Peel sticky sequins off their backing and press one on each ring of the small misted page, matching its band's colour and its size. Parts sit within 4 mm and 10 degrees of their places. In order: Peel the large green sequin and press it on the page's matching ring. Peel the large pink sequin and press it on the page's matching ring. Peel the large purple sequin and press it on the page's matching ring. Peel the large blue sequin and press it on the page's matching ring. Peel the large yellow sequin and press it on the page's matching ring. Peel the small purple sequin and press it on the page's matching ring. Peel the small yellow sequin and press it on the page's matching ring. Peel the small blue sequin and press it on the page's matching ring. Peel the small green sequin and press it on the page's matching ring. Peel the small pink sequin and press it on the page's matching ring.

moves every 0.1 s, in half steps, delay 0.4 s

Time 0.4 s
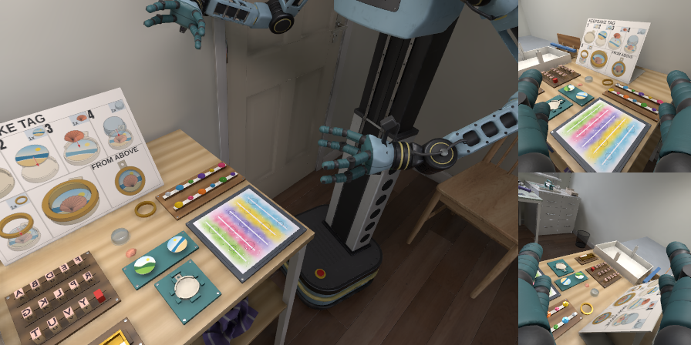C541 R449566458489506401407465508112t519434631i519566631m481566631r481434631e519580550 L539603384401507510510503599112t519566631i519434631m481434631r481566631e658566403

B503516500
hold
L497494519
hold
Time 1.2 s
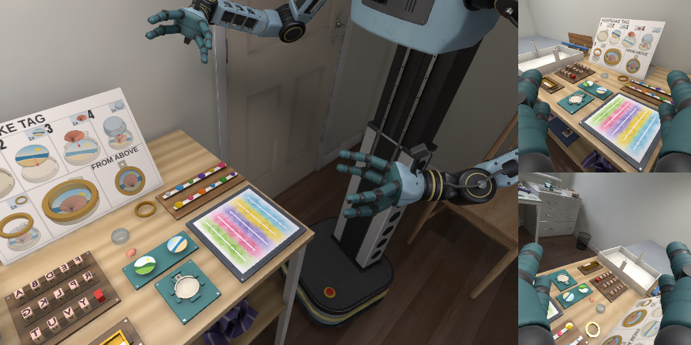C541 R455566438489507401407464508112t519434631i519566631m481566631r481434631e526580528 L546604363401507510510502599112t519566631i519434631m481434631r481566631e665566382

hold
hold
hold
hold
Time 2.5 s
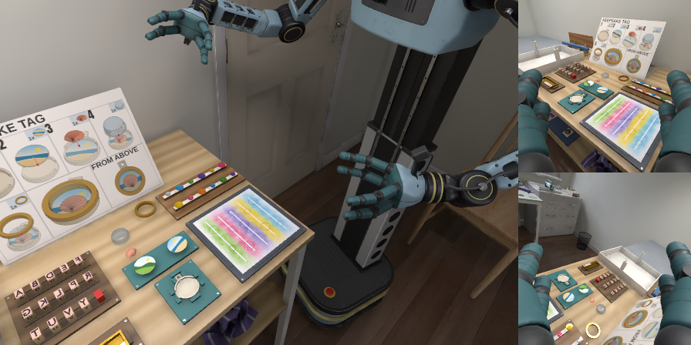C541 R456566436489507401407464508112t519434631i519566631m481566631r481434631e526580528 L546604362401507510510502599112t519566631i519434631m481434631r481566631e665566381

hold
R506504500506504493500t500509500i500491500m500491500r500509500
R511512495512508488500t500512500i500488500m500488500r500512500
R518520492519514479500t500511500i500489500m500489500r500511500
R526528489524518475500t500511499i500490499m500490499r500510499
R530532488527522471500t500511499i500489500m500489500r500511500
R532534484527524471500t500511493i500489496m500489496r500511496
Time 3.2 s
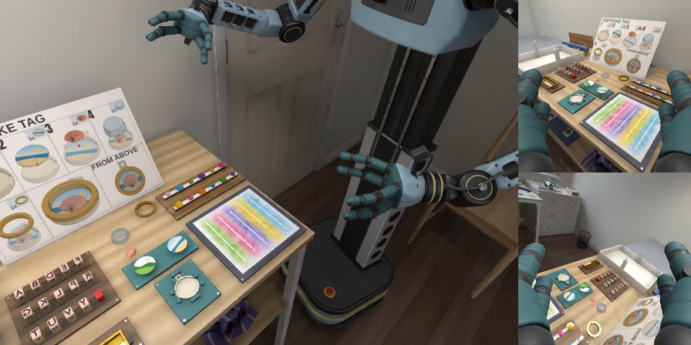C541 R456566436488509401406466509106t519439632i519562632m481562632r481439632e526580529 L546604362401507510510502599112t519566631i519434631m481434631r481566631e665566381

R532538484527524471500t500514486i500488489m500488489r500512489
R532540484526526474500t500516483i500485484m500485484r500515484
R531544485526528474500t500513486i500485484m500485484r500515484
R531546485526530474500t500509491i500488488m500488488r500512488
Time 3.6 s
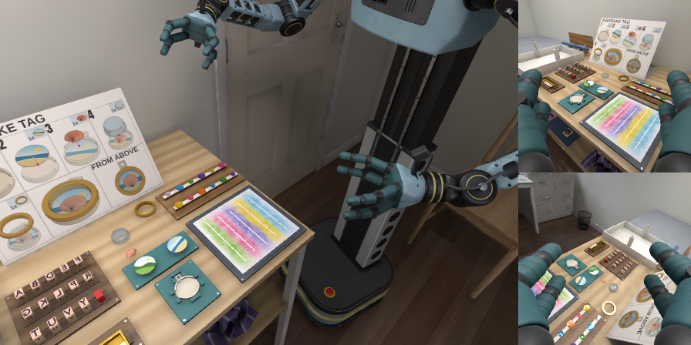C541 R460572434480526406404478515078t519454630i519548631m481548631r481452631e526577534 L546604362401507510510502599112t519566631i519434631m481434631r481566631e665566382

R529548486524530475500t500508495i500491491m500491491r500509491
R529550486524532475500t500508498i500492495m500492495r500508495
R529556486523534477500t500503499i500492497m500492497r500508497
R530558483523534477500t500502499i500499499m500499499r500501499
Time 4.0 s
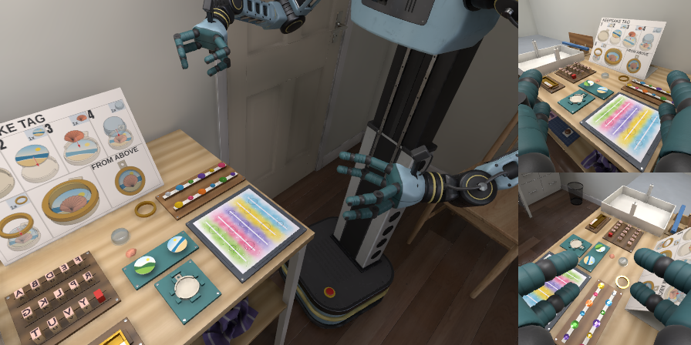C541 R465579431471544415404490527042t519472612i519530616m481530616r481470616e526576537 L546604362401507510510502599112t519566631i519434631m481434631r481566631e664566381

R530560483524534479500t500505498i500497498m500497498r500503498
R530562483524536479500t500501499i500498499m500498499r500502499
R529564486523536482500t500502499i500495498m500495498r500505498
R527562487519534483500t500499501i500498501m500498501r500502501
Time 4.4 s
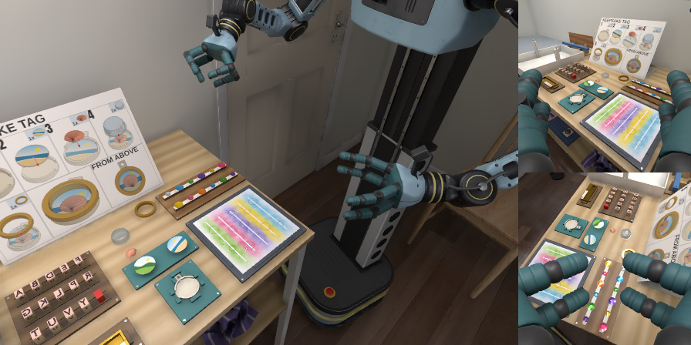C541 R469589429464560428410498544025t519479609i519521609m481521609r481479609e528580531 L546604362401507510510502599112t519566631i519434631m481434631r481566631e665566381

R523554488516528487500t500502500i500499500m500499500r500501500
R518544492513522490500t500499501i500501501m500501501r500499501
R511526495508514494500
R506512500t500499501
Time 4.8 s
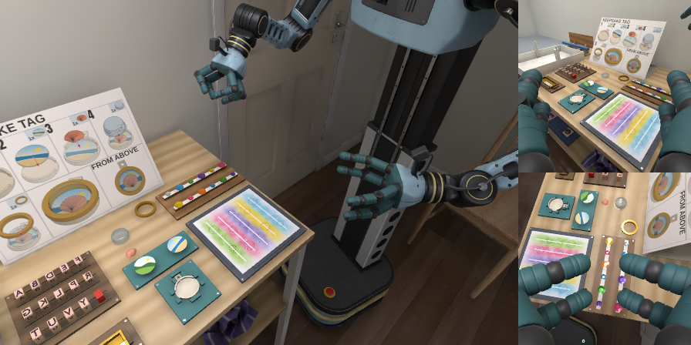C541 R474600427458573446421501562020t519482608i519518608m481518608r481482608e531585521 L546604362401507510510502599112t519566631i519434631m481434631r481566631e665566381

hold
hold
hold
hold
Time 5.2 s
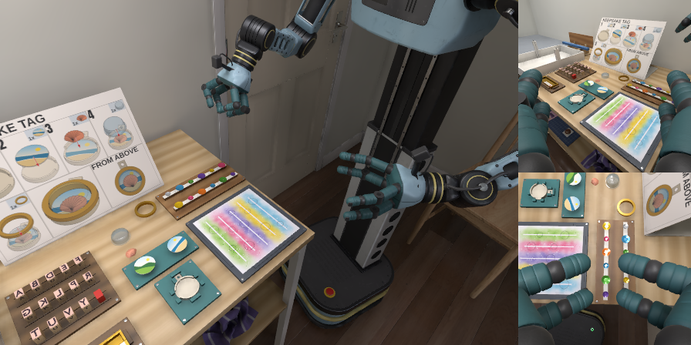C541 R476607425456579456430500571021t519481609i519518608m481518608r481482608e534588514 L546604362401507510510502599112t519566631i519434631m481434631r481566631e665566381

hold
R502498504
R502498506
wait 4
R501506502e494504502 L501506502e500506500
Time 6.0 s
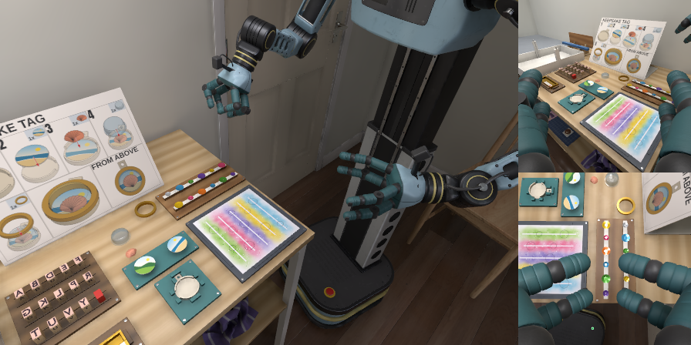C541 R477608425456579457430500571021t519481609i519519609m481519609r481481609e534588514 L546604362401507510510502599112t519566631i519434631m481434631r481566631e664566381

R501518502e494516502 L501518502e500518500
R501532502e496532502 L501532502e500534500
R501546502e500546500 L501546502e500546500
R501558502e503552501 L501558502e499556503
R501564502e503554501 L501564502e497558503
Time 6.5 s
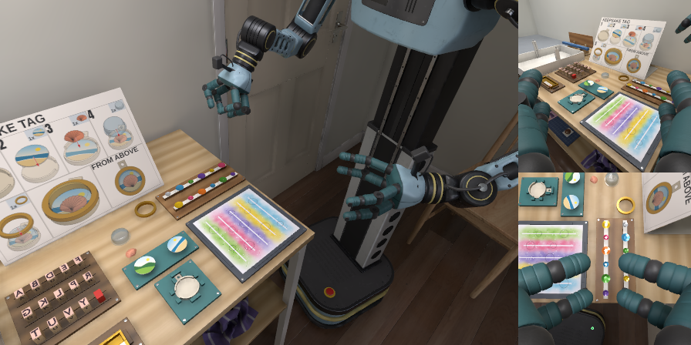C541 R477608425456579457430500571021t519481609i519519609m481519609r481481609e534588514 L546605362401507510510502599112t519566631i519434631m481434631r481566631e664566381

R501560502e503554501 L503560501e497556503
R502556504e500552500 L503554503e500554500
R502552504e500554500 L502552504e500552500
R503552501e500554500 L502552504e499552498
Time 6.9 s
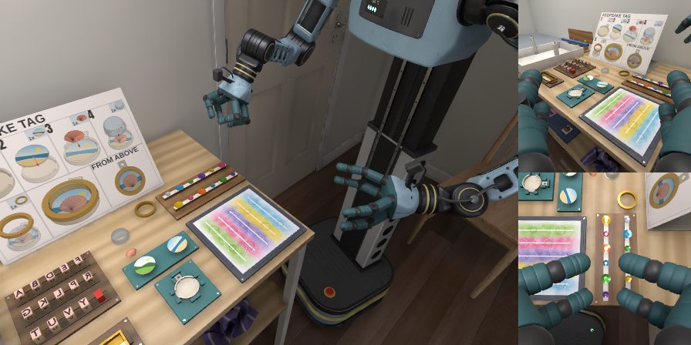C541 R477617425456579457430500571021t519481609i519519609m481519609r481481609e534595514 L546613362401507510510502599112t519566631i519434631m481434631r481566631e664574382

R501552502e499552498 L501552502e499552498
R501548502e499552498 L501548502e502550499
R501550502e500552500 L501550502e500552500
R501548502e499552498 L501548502e500552500
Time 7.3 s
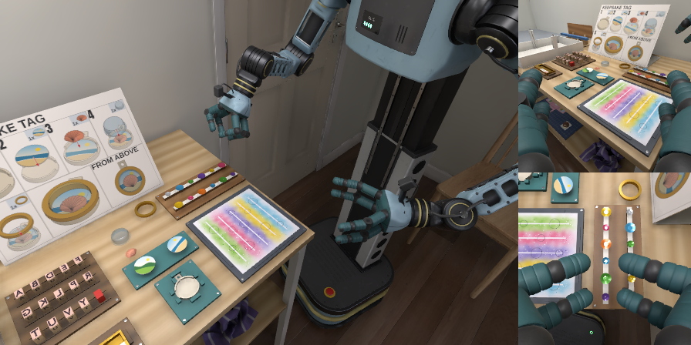C541 R477627426456579457430500571021t519481609i519519609m481519609r481481609e534604515 L546623362401507510510502599112t519566631i519434631m481434631r481566631e664583382

R503552501e500552500 L501552502e500552500
R501550502e500552500 L501550502e500552500
R501550502e500552500 L501550502e500552500
R501544502e497552499 L501544502e504548498
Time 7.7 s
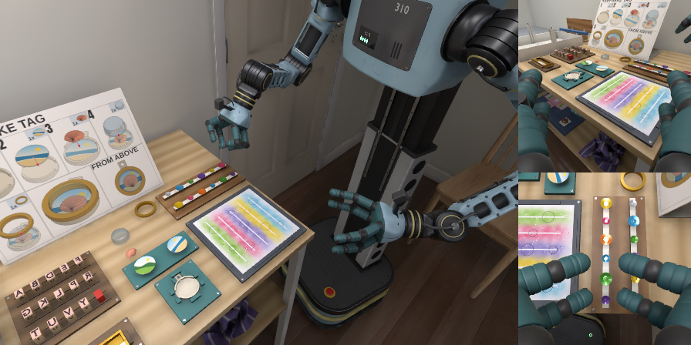C541 R477635425456579457430500571021t519481609i519519609m481519609r481481609e534613515 L546632362401507510510502599112t519566631i519434631m481434631r481566631e664592382

R501532502e495548498 L503532501e506540498
R501518502 L503518501
hold
hold
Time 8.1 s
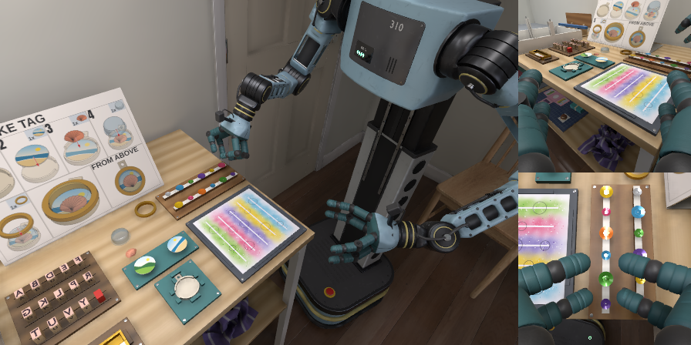C541 R476644425456579457430500571021t519481609i519519609m481519609r481481609e534622515 L546641362401507510510502599112t519566631i519434631m481434631r481566631e664601382

R503500503
hold
hold
R501500502
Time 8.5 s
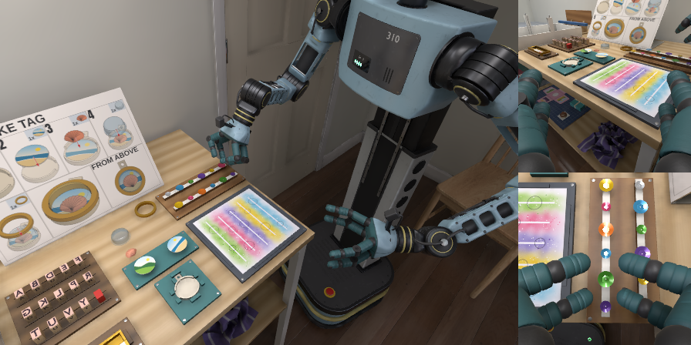C541 R476647425456579457430500571021t519481609i519519609m481519609r481481609e533628514 L546644362401507510510502599112t519566631i519434631m481434631r481566631e665606381

R498506501
R492516497
R489532494
R488546492500502500500
R489554494
